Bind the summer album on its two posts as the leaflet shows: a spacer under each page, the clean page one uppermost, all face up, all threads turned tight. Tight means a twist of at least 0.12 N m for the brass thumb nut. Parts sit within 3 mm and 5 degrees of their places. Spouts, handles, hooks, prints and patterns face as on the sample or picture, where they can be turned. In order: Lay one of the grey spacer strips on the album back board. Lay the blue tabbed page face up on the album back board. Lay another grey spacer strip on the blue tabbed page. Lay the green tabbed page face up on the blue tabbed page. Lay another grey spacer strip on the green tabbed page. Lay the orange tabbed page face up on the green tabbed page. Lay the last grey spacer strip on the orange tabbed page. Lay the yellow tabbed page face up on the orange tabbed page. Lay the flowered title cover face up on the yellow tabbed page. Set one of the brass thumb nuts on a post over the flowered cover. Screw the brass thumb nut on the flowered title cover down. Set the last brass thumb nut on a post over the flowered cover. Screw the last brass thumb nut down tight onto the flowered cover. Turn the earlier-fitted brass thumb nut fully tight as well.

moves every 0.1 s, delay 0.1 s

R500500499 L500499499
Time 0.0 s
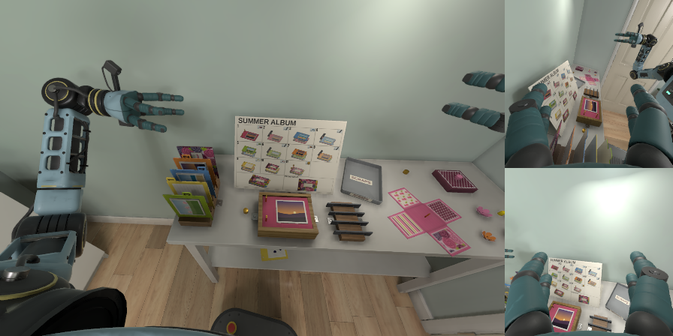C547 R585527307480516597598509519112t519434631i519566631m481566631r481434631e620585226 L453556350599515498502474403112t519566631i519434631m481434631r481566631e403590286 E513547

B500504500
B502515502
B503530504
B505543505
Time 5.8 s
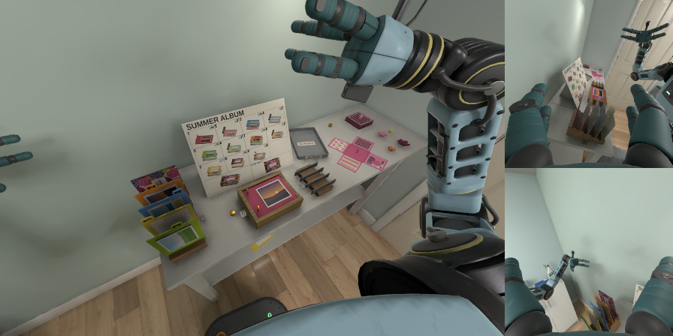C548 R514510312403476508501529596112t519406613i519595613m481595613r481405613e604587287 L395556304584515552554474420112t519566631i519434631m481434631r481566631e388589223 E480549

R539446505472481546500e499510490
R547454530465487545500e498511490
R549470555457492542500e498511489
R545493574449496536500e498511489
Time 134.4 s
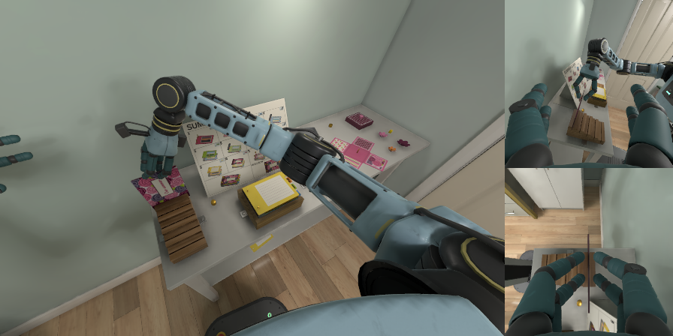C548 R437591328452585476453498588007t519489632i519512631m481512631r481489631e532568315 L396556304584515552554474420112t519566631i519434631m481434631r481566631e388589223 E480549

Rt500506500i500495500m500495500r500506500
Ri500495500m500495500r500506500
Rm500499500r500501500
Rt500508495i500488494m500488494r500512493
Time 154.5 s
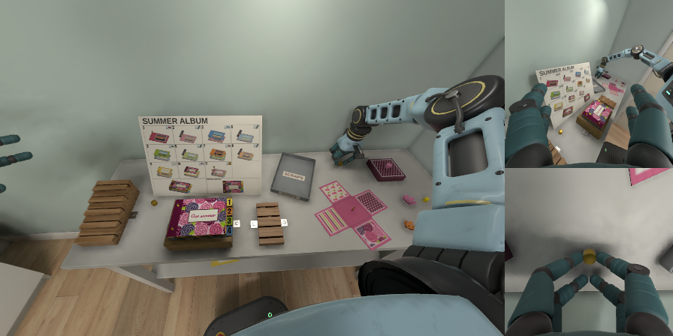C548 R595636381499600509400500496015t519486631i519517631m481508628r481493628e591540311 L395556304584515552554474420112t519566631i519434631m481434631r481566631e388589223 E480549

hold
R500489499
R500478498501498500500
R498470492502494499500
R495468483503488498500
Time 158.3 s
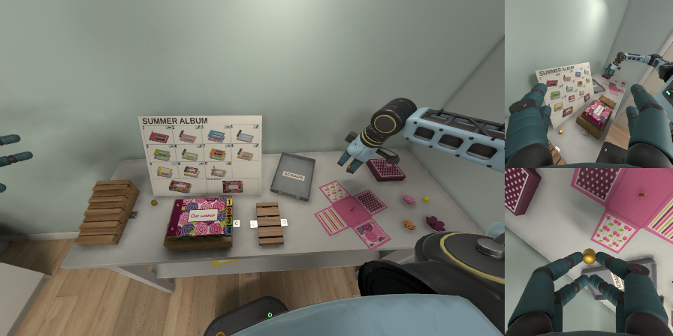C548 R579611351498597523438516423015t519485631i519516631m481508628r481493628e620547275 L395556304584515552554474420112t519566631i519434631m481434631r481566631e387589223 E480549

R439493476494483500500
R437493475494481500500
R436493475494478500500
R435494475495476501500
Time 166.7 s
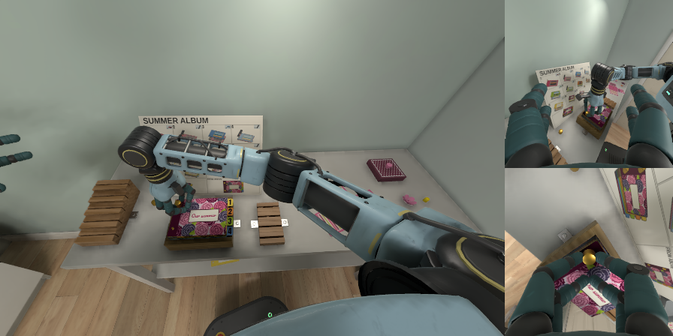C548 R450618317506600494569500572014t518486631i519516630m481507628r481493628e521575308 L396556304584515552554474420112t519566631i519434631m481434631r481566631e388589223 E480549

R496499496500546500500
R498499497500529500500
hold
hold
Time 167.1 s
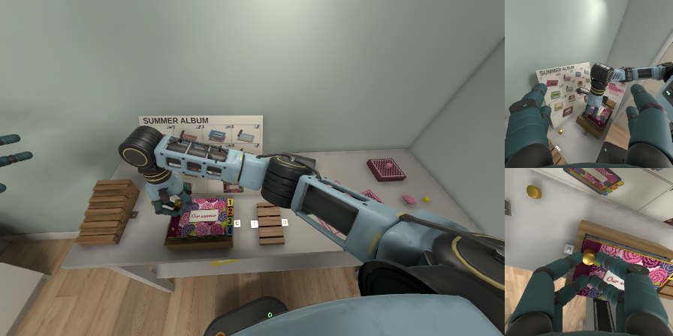C548 R448618315503600491596500529014t518486631i519516630m481507628r481493628e521577307 L396556304584515552554474420112t519566631i519434631m481434631r481566631e388589223 E480549

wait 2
Rt500503499i500495499m500499500r500501500
Rt499500500i500499500m500501500r500501500
Rt500498500i500502500m500502500r500498500
Rt500496500i500504500m500504500r500495500
Rt501494500i500507500m500508501r500491501
Ri500505500m500510502r500490502
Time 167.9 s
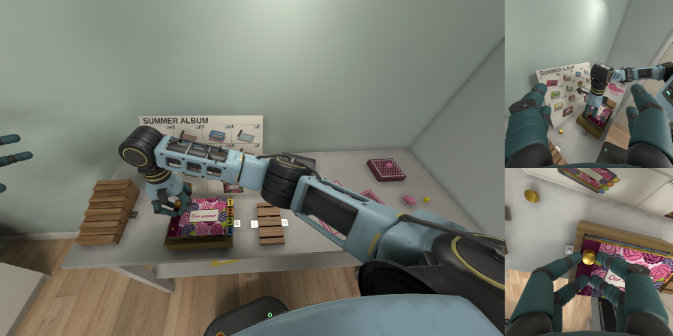C548 R448618315503600491596500528020t518482631i519519631m481510628r481490628e521577307 L396556304584515552554474420112t519566631i519434631m481434631r481566631e388589223 E480549

Rt500497500i500501500m500509502r500491502
Rm500506502
R502500500500493500500i500499500m500504501r500496501
R504500501501480500500
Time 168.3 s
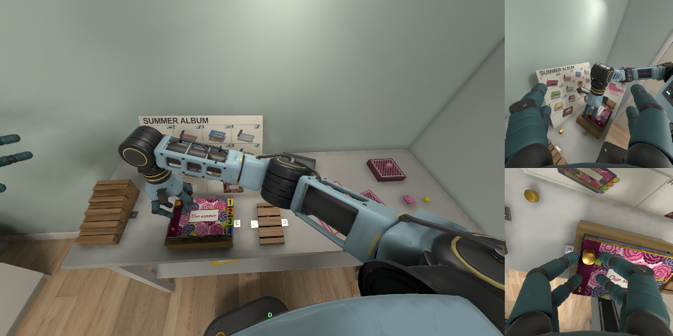C548 R448618315503600491596500528027t518478631i519521631m481519631r481481630e521577307 L396556304584515552554474420112t519566631i519434631m481434631r481566631e388589223 E480549

R506499502501462500500r500498501
R508499504501446500500
R508499506500435500500
R507499507500431500500
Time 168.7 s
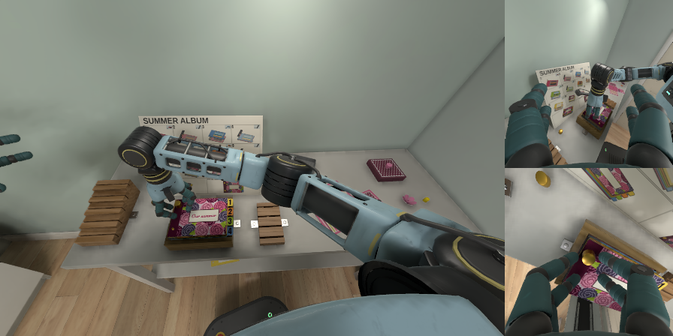C548 R449618316506600494579499561027t518478631i519521631m481521631r481479631e521575307 L396556304584515552554474420112t519566631i519434631m481434631r481566631e388589223 E480549

R505499508500429500500e501485507
R503499509500429500500
R501499510500429500500
R499499509500430500500
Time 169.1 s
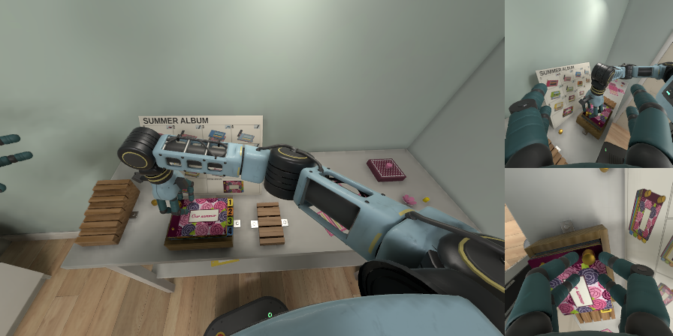C548 R451618320509600502497499600027t518478631i519521631m481521631r481478631e522570310 L396556304584515552554474420112t519566631i519434631m481434631r481566631e388589223 E480549

R497499508500430500500
R496499507501429500500
R494499506501429499500e502491503
R493500504501429500500e502490504
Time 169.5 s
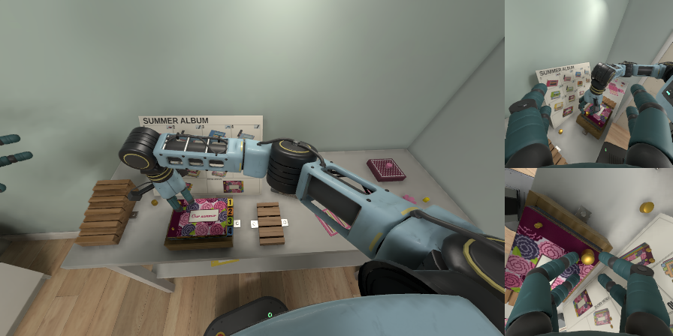C548 R449618323505600508423498564027t518478631i519521631m481521631r481478631e523567312 L396556304584515552554474420112t519566631i519434631m481434631r481566631e388589223 E480549

R492499502500429500500
R492499500500429500500
R492499498500429500500
R492499496501430500500
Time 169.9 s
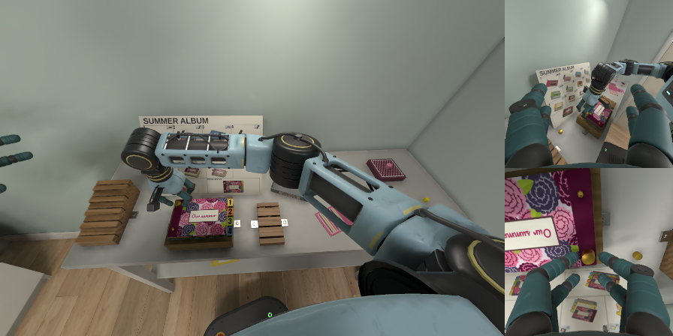C548 R447618324498600510400499495027t518478631i519521631m481521631r481478631e524565313 L396556304584515552554474420112t519566631i519434631m481434631r481566631e388589223 E480549

R493499494501430500500
R494499492501429500500e499495501
R496500491500429500500e499494501
R498500491500429500500
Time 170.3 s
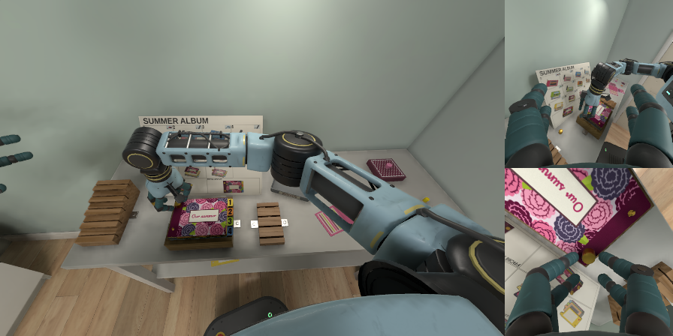C548 R443618322492599506438499422027t518478631i519521631m481521631r481478631e525564313 L396556304584515552554474420112t519566631i519434631m481434631r481566631e388589223 E480549

R500499490500429500500
R502499490501429500500
R504499490501429500500
R506500490501429500500
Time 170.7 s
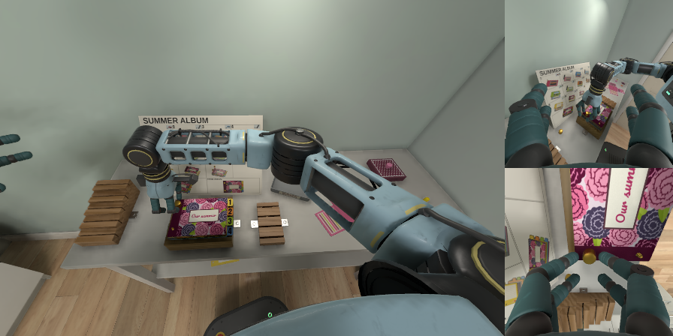C548 R442618319490600498518500402027t518478631i519521631m481521631r481478631e525563313 L396556304584515552554474420112t519566631i519434631m481434631r481566631e388589223 E480549

R507500492500434500500
R507499493500444500500e497495499
R506499496500460500500t500505500i500496501m500496501r500506500
R504499498501477500500
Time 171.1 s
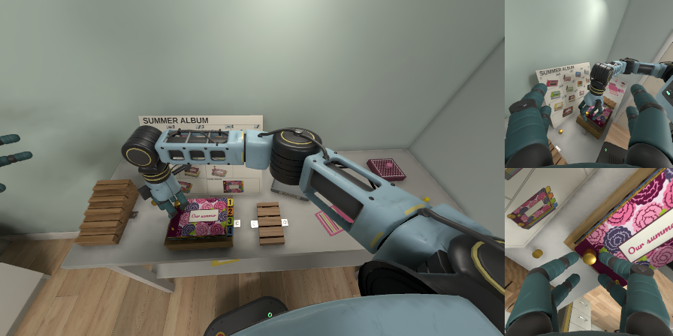C548 R444618316495600492586500449026t518479631i519521631m481521631r481479631e524562313 L396556304584515552554474420112t519566631i519434631m481434631r481566631e388589223 E480549

Rt500505500i500496500m500495500r500506500
R502499499500498500500t500504500i500495500m500495500r500504500
Rt500503499i500494498m500494498r500505498
Rt500506497i500489496m500490496r500510496
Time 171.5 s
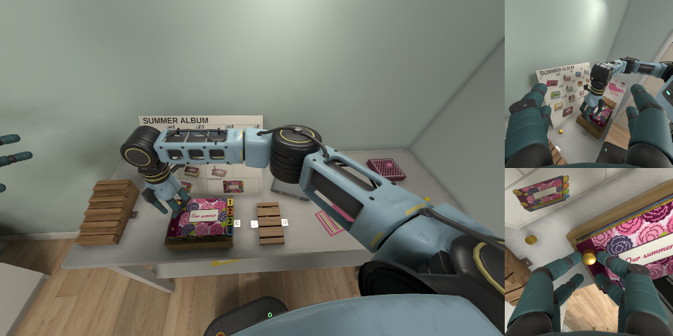C548 R445618316496600492592500461016t518484631i519517631m481515631r481485631e524562313 L396556304584515552554474420112t519566631i519434631m481434631r481566631e388589223 E480549

R500499500500508500500t500506497
R498499501500522500500t500507498m500493498
R496499503500539500500m500497499
R496499505500555501500
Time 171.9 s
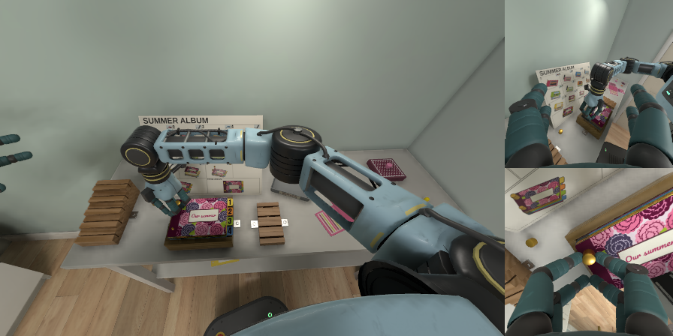C548 R445618316496600492588500453014t518485630i519515631m481508628r481493628e524562313 L396556304584515552554474420112t519566631i519434631m481434631r481566631e388589223 E480549

R496499507500565501500
R497499508500570501500e501500501
R499500508500571500500
R501499509500572500500
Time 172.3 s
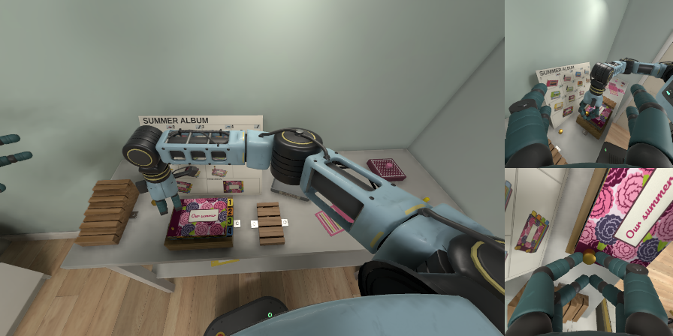C548 R442618319490599497526500403014t518486631i519515631m481507628r481493628e525563313 L396556304584515552554474420112t519566631i519434631m481434631r481566631e388589223 E480549

R503499509499572500500
R505499509500572501500
R507500508500572501500
R509499506500572501500e497501499
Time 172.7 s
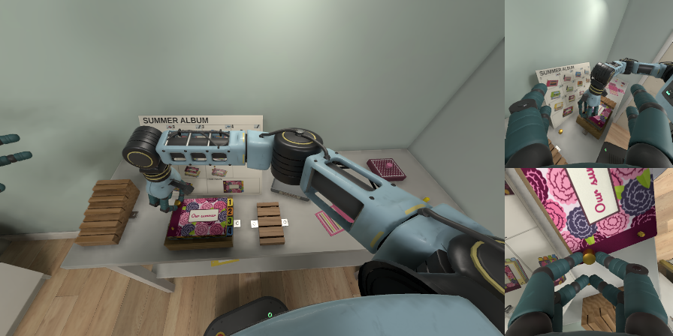C548 R443618322491600504453499412014t518486631i519515631m481507628r481493628e525564313 L396556304584515552554474420112t519566631i519434631m481434631r481566631e388589223 E480549

R510499504499572500500e497500498
R511499502499571500500
R511499501500571500500
R511499499500572500500
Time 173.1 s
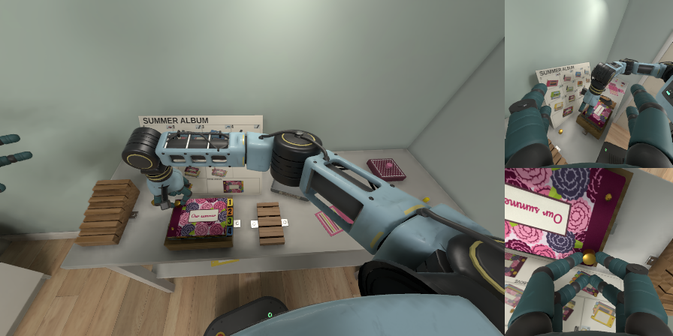C548 R446618324498600509401499488013t518486631i519515631m481507628r481493628e524565313 L396556304584515552554474420112t519566631i519434631m481434631r481566631e388589223 E480549

R511500496500572501500
R510500494500572501500e496507496
R509500492500572501500e495507496
R507499491500572500500e495506495
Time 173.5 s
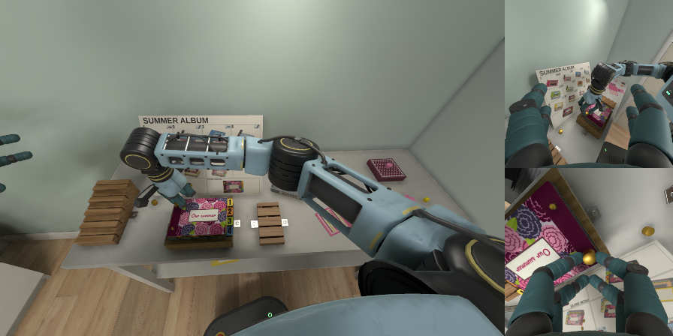C548 R450618323505600508426499568013t518486631i519515631m481507628r481493628e523568311 L396556304584515552554474420112t519566631i519434631m481434631r481566631e388589223 E480549

R505499490500572500500e495508494
R503500489500571500500e495509494
R501500489500571501500
R499500489500571501500
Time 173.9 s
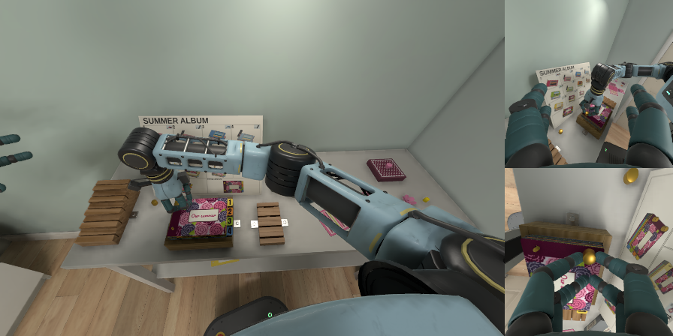C548 R451618319509600501503499600013t518486631i519516631m481507628r481493628e522571310 L396556304584515552554474420112t519566631i519434631m481434631r481566631e388589223 E480549

R497499491500572501500
R495500492499572500500
R494500493500567500500e497508494
R495499494500557500500
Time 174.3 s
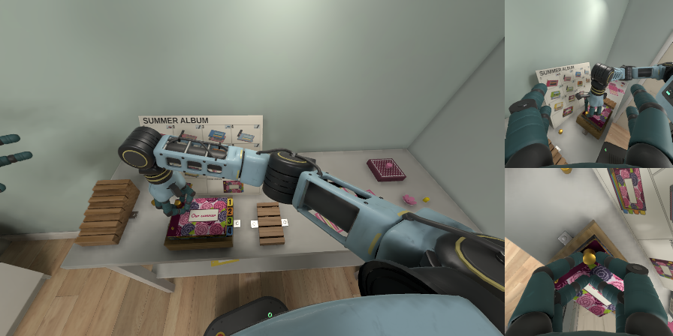C548 R449618316506600493578500563013t518486631i519515631m481507628r481493628e521575307 L396556304584515552554474420112t519566631i519434631m481434631r481566631e388589223 E480549

R496499496500541500500
R499499498500523500500
hold
Rt500503499i500493498m500501501r500499501
